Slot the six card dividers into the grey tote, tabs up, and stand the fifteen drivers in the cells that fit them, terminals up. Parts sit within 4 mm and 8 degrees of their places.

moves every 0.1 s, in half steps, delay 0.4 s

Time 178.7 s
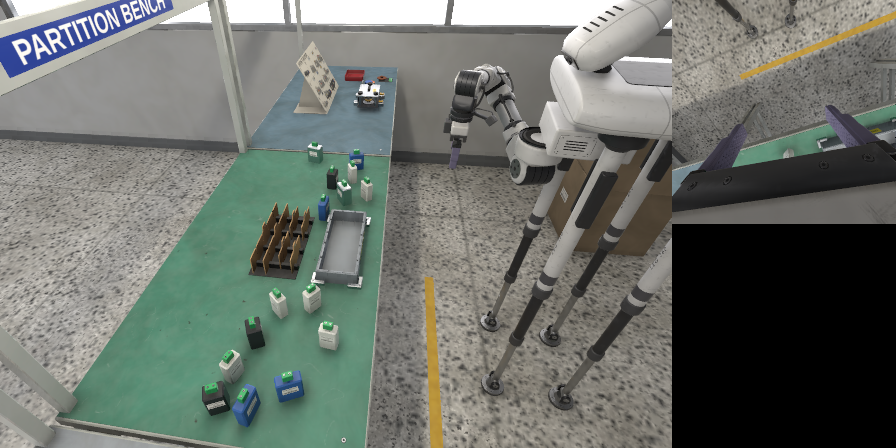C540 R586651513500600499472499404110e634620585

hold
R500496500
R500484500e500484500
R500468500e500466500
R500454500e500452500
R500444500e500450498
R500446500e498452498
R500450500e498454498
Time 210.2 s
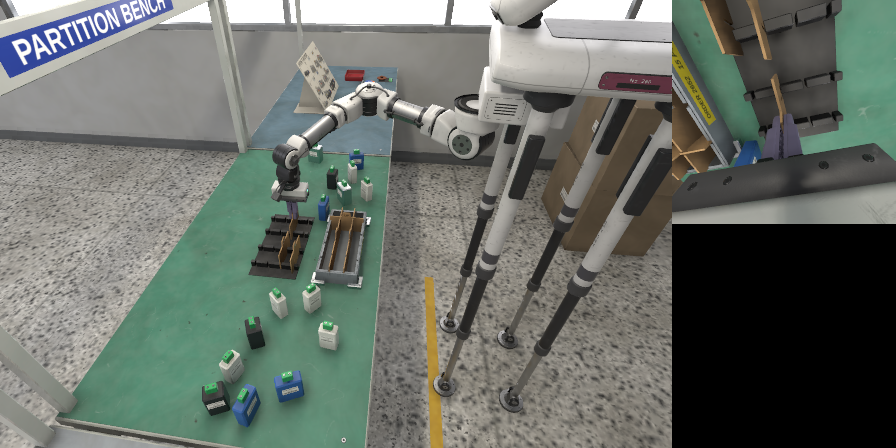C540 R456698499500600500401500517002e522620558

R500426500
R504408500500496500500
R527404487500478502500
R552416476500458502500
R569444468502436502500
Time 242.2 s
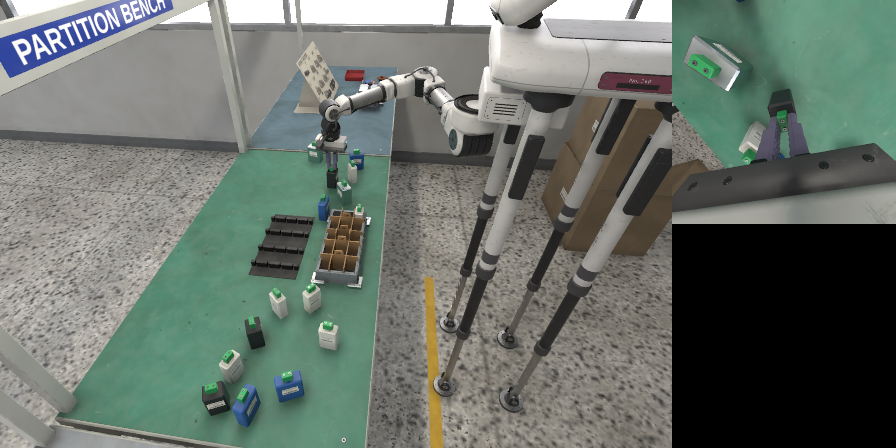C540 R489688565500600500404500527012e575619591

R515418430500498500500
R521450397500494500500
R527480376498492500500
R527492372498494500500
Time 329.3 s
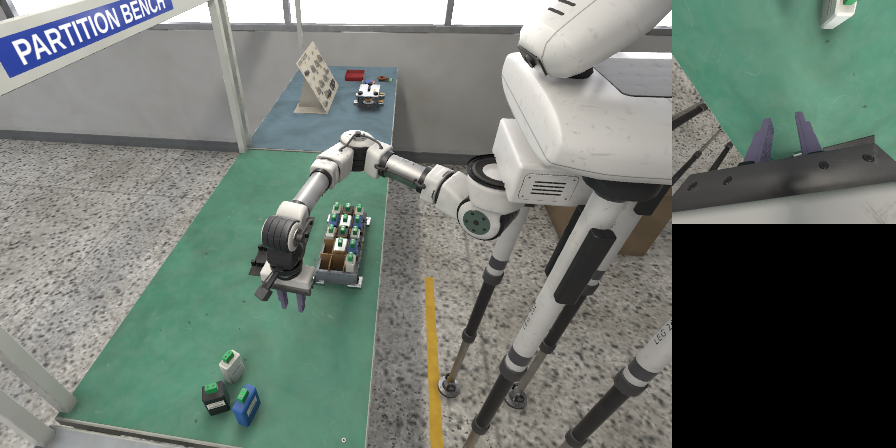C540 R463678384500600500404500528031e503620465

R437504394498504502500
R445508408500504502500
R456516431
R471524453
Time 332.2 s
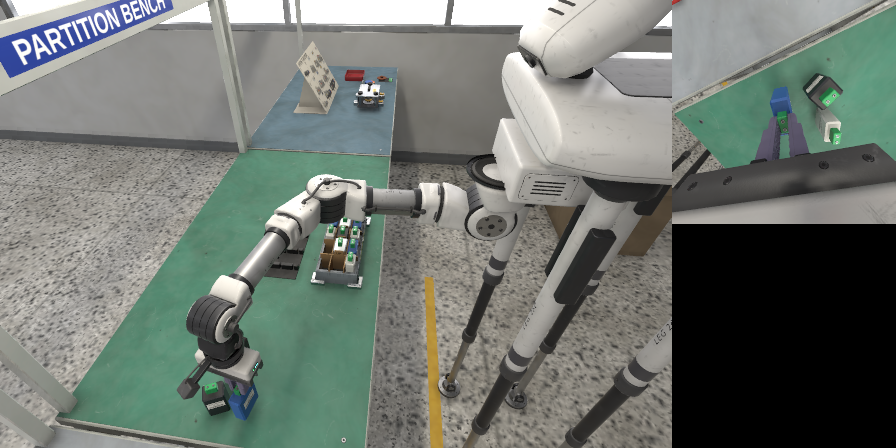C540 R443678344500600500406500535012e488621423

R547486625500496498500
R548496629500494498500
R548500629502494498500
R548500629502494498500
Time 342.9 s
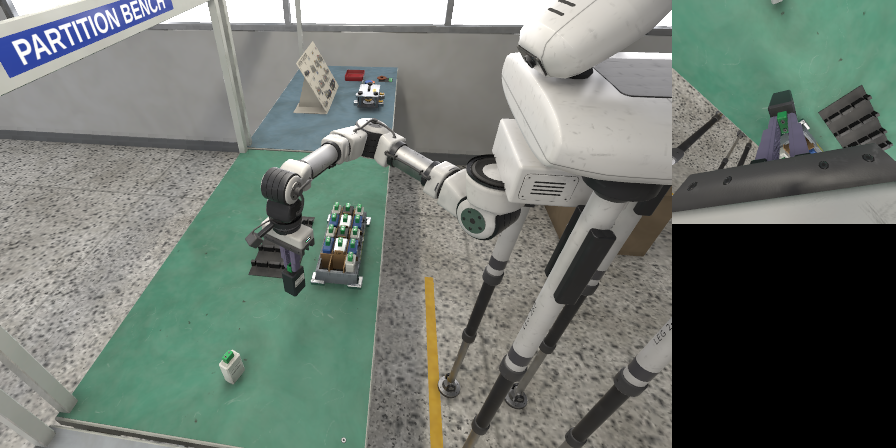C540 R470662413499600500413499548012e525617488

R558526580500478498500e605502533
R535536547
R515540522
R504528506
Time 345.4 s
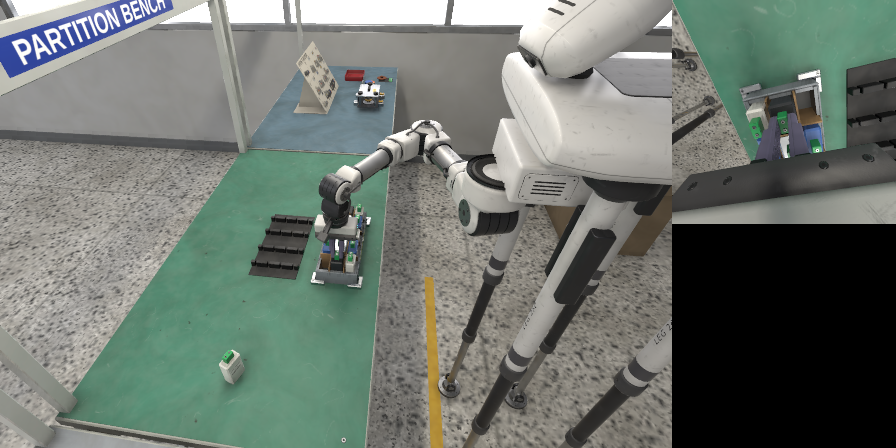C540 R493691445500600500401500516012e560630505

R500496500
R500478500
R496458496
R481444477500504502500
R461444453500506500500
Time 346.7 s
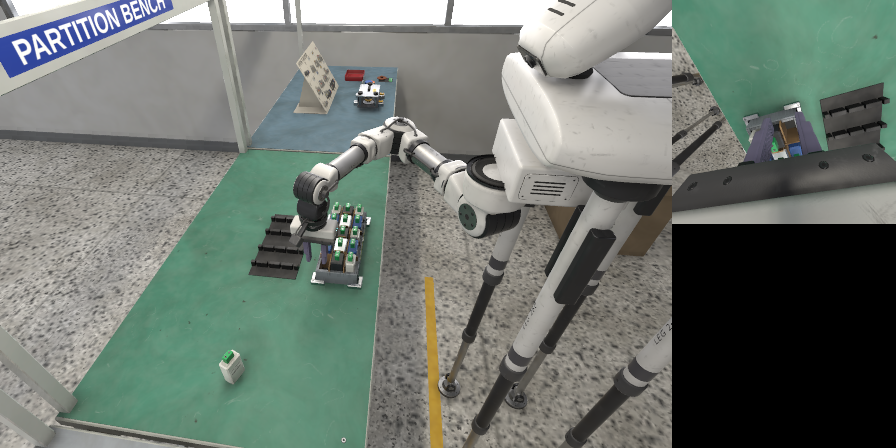C540 R472678421501600500403501526031e528623491

R411500396500516502500
R411500398500516502500
R413500400500514502500
R415502402500512502500
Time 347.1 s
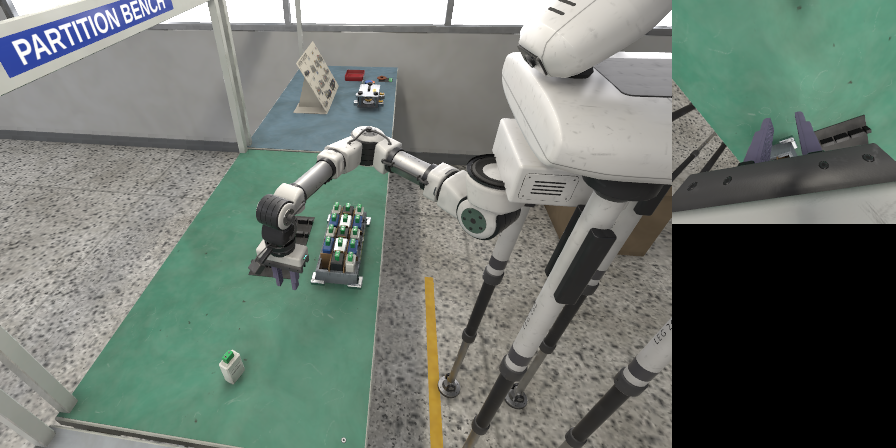C540 R457678402500600500407500536031e508622472

R424506412500510502500
R436512426500508502500
R455522451500506502500
R471526471
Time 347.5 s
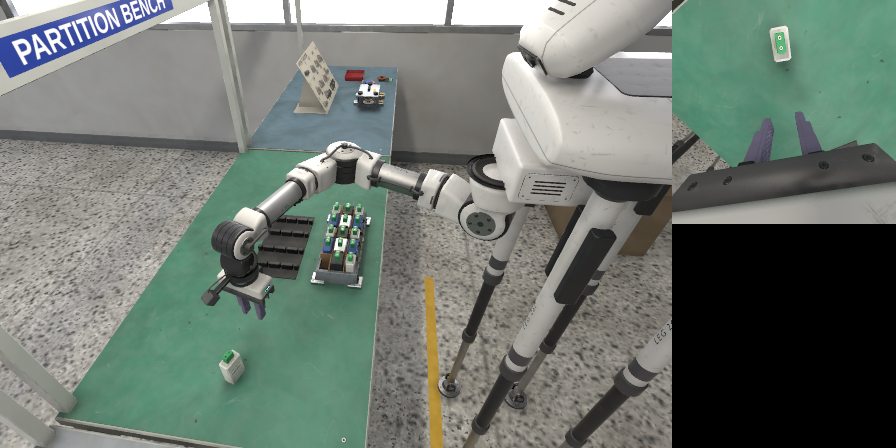C540 R440678381501600500411501545031e494622449

R484520490
hold
hold
hold
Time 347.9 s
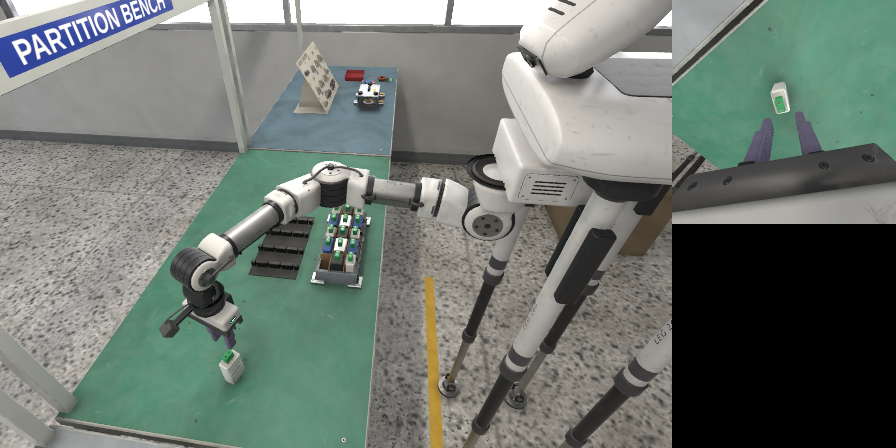C540 R429681367501600501413501550031e489624433

R510510502
R518522502
R516534502
R508538500
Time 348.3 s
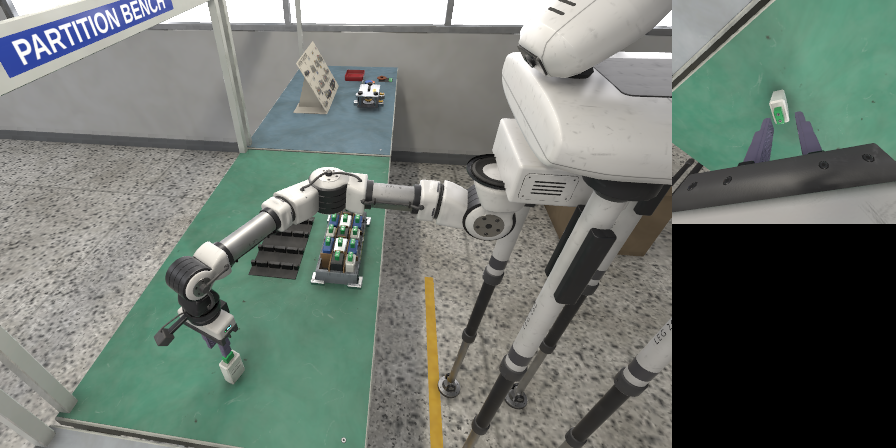C540 R428683366500600500413500550031e489624432

R502534500
R500524500498500500469
R500512500
R500504500500500500500
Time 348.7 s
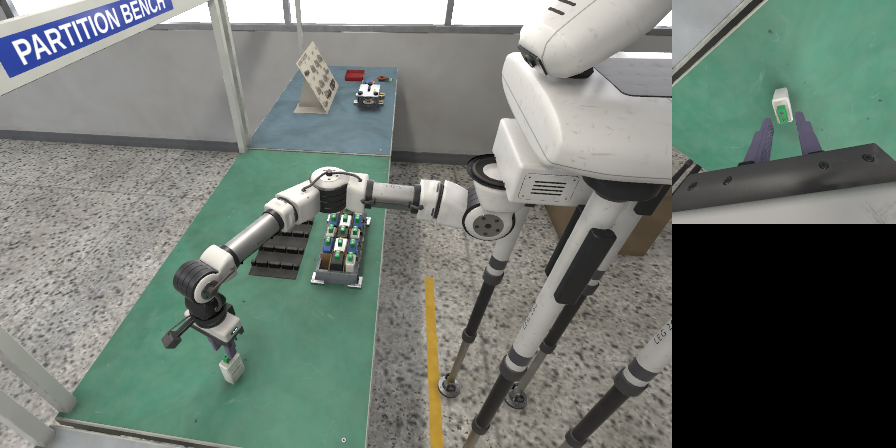C540 R430687367500600500413500550031e490627435

hold
hold
hold
R500496500
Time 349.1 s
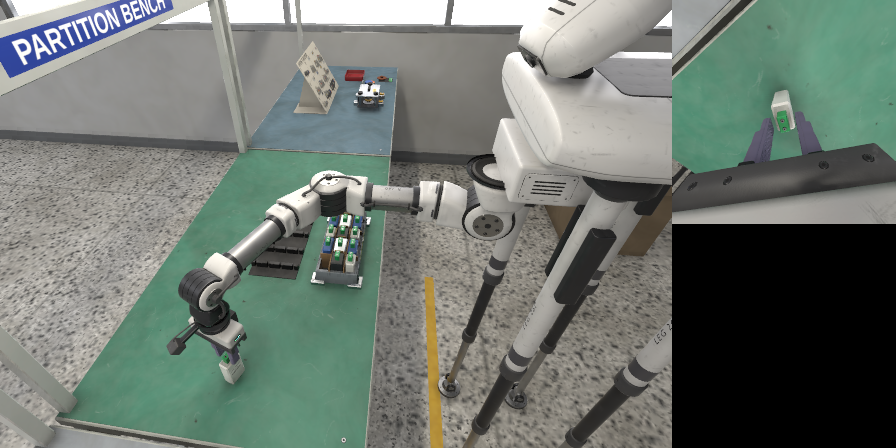C540 R430692367500600500413500550019e490629435

R500478500
R500454500
R500424500
R502404504
R509392518e508454516
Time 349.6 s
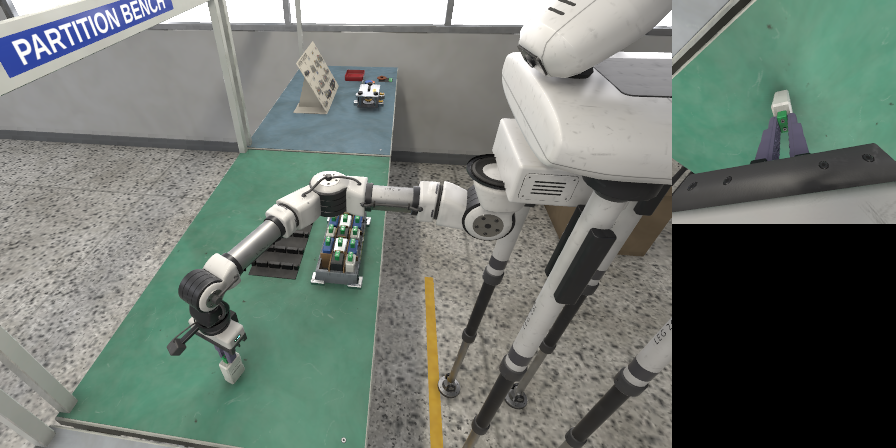C540 R430691367500600500413500550012e490628435

R525394539500498500500
R546422569500492500500
R563454596500488500500
R573484610500486498500
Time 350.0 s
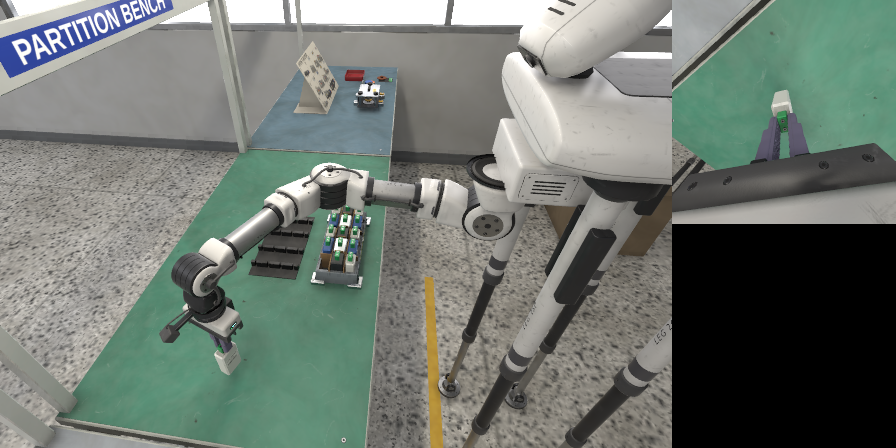C540 R430676367500600500413500550012e490619436

R577496614500486498500
R577502614500484498500
R577502614500484498500
R577502614500482498500
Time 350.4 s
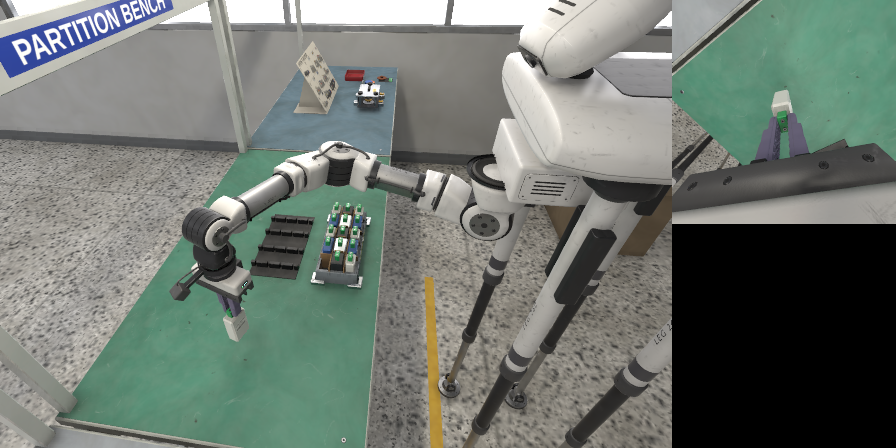C540 R440661382499600500411499545012e498614456

R577502614500482498500
R577502614500484498500e598518587
R575500612500484498500e602524579
R575500612500484498500e614504571
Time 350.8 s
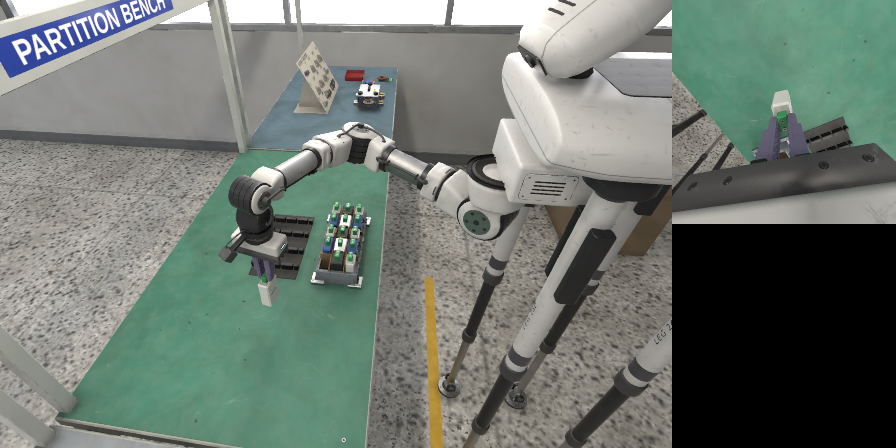C540 R457661408499600500406499533012e514615478

R573504608500486498500e620482559
R563516594502490498500e609490547
R548528573500492498500e583510532
R529538543e549524519
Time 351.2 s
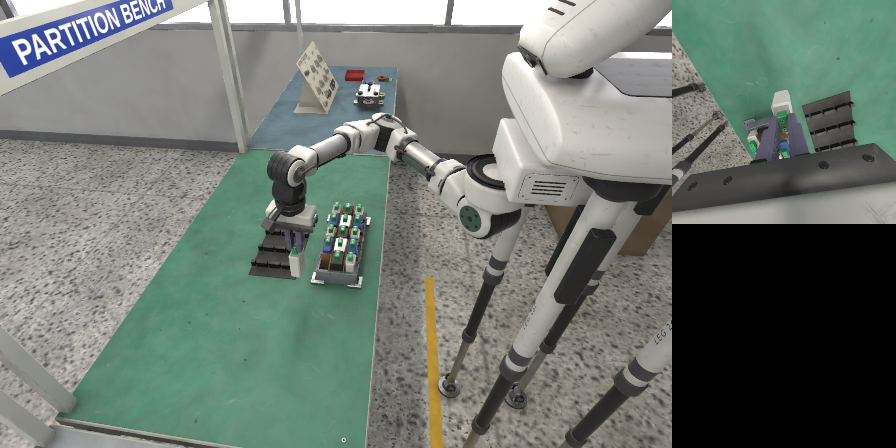C540 R471661428499600500403499523012e535618495

R511538520
R504526504
hold
hold
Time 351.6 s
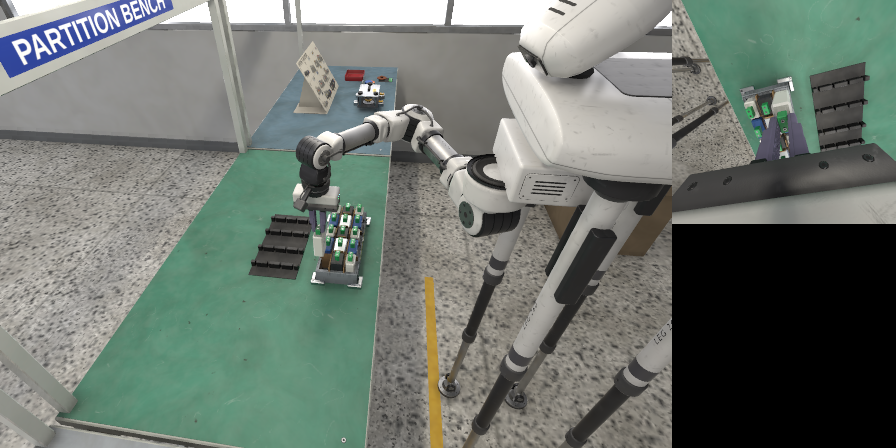C540 R482665445500600500401500517012e553618502

hold
hold
hold
hold
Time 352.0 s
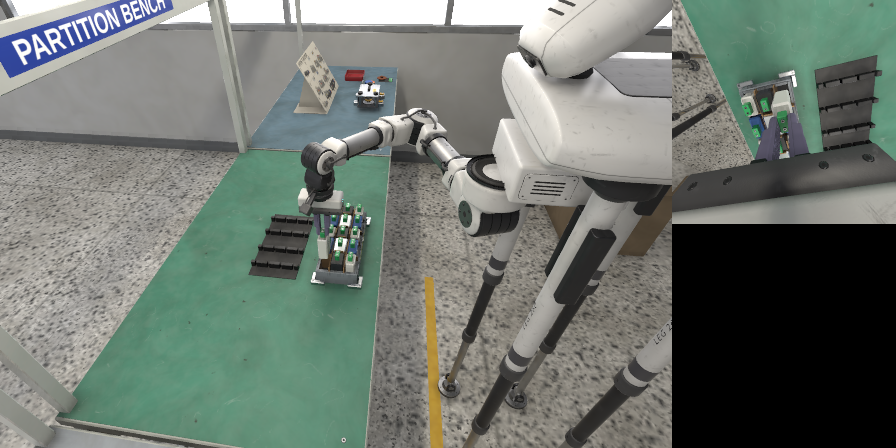C540 R483670447500600500401500516012e554620503

hold
R500512498
R502526498
R502532498
R500530500500500502500
R500530500
R500532500
R500538500
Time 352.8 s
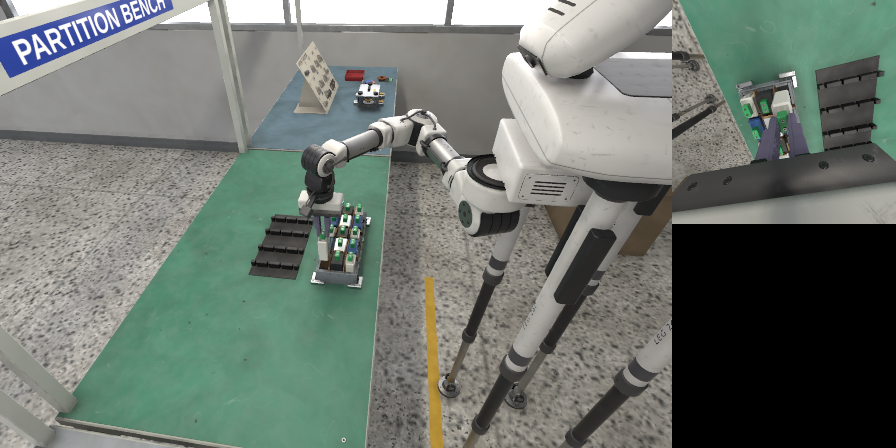C540 R483674446500600500401500516012e554622503

R500546500
R500548500
R500544500
R500532500
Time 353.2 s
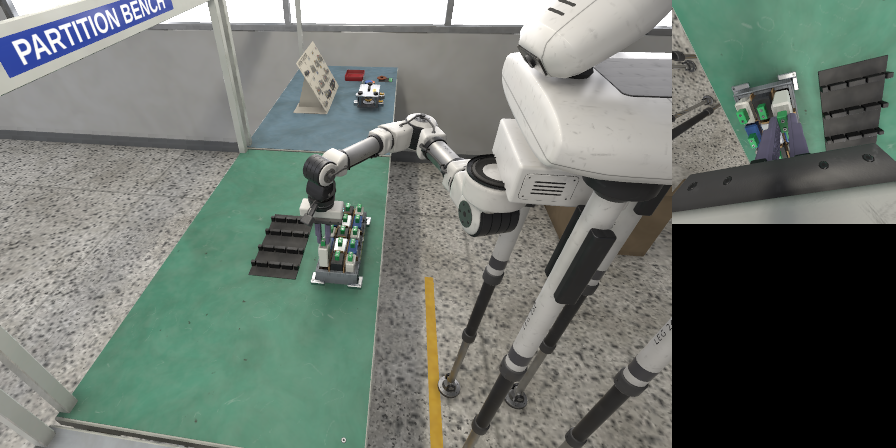C540 R483680446500600500401500516012e554625503

R500522500500500500519
R500510500
hold
hold
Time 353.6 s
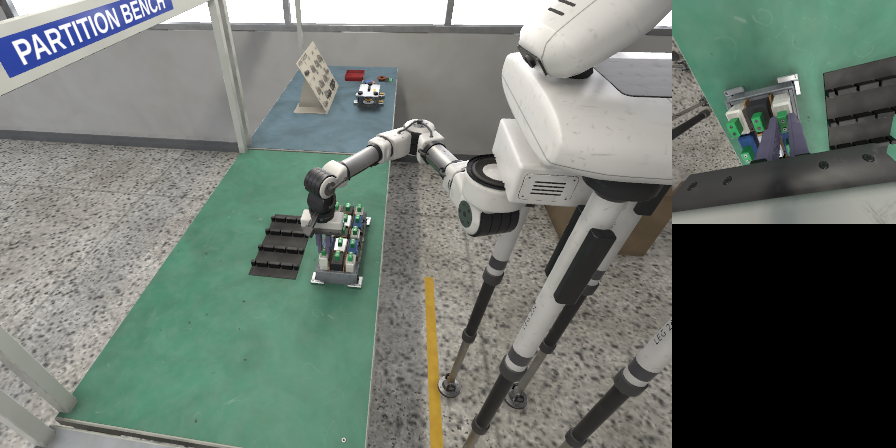C540 R483690447500600500401500516012e554630503

hold
hold
R500498500
R500482500
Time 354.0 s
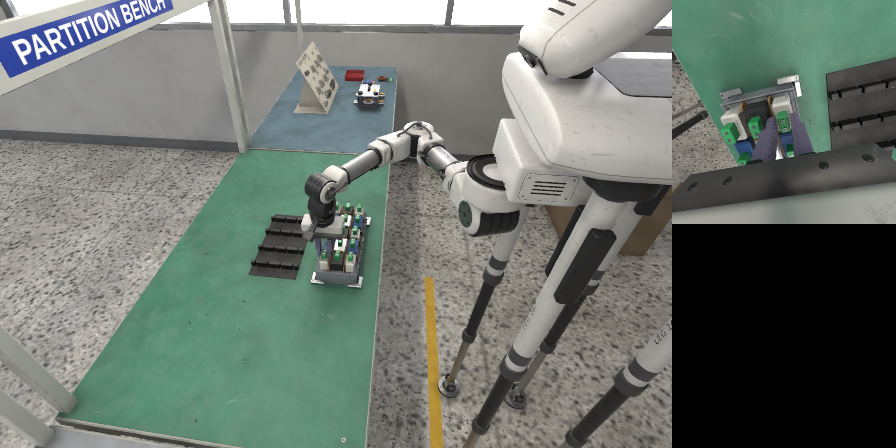C540 R483691447500600500401500516031e554630503

R500462500500500500540
R500440500500500500540
R504428500500500500540
R512416498500500500540e508464500
R522414497500500500540
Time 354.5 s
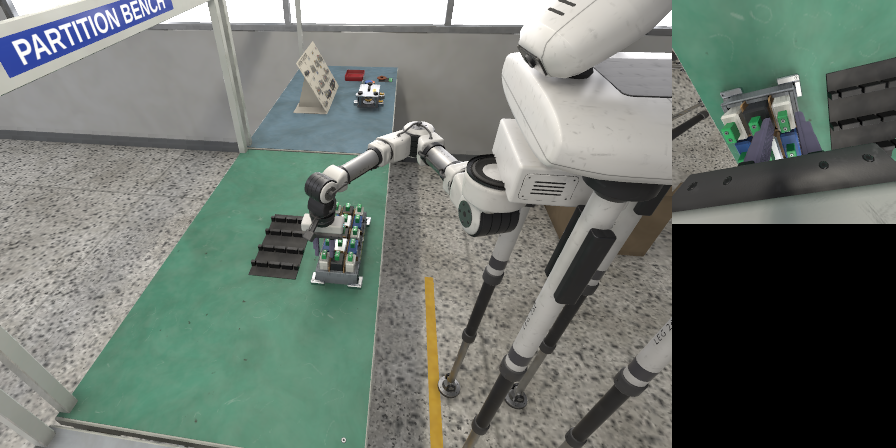C540 R483689447500600500401500516031e554628503

R532422495500500498540
R536436495500500498540
R532452495500500498533
R524468497
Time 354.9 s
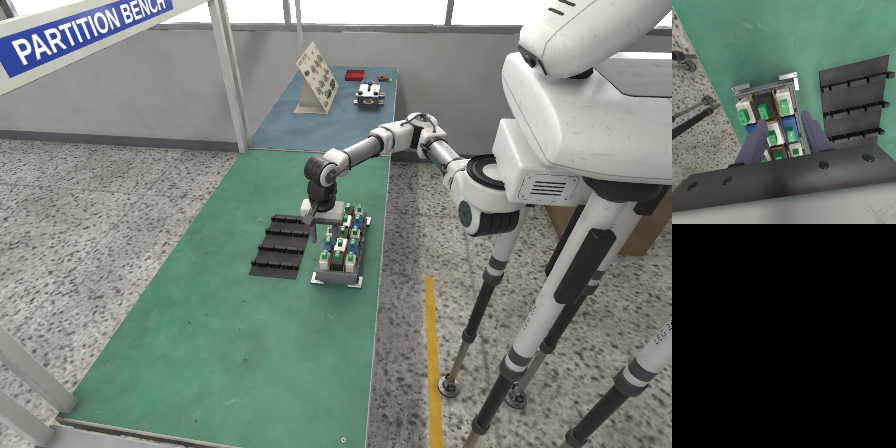C540 R486671446499600500401499516068e556621503

R514484496
R506494498500500500500
hold
hold
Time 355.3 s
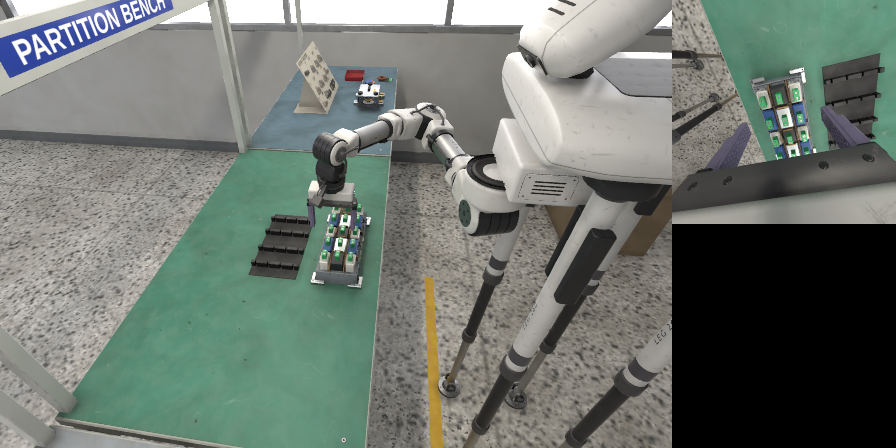C540 R492661445500600500401500516110e560615504

hold
hold
hold
hold
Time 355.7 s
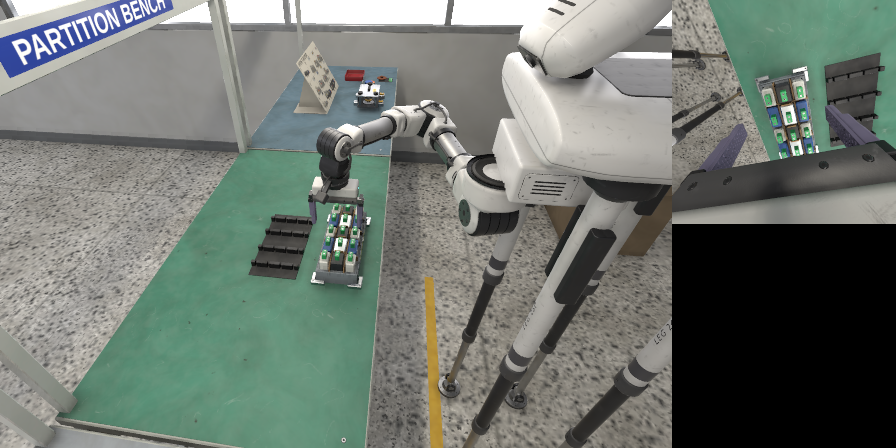C540 R493660445500600500401500516110e560615504

hold
hold
hold
hold
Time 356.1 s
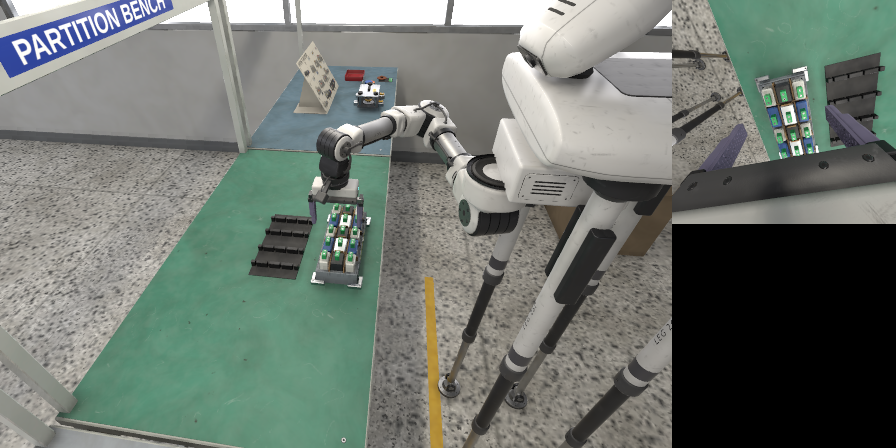C540 R493660445500600500401500516110e560615504

hold
hold
hold
hold
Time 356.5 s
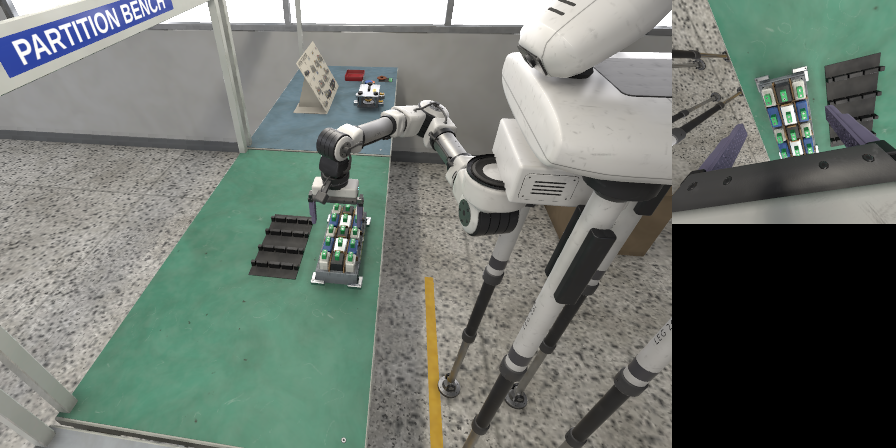C540 R493660445500600500401500516110e560615504

done
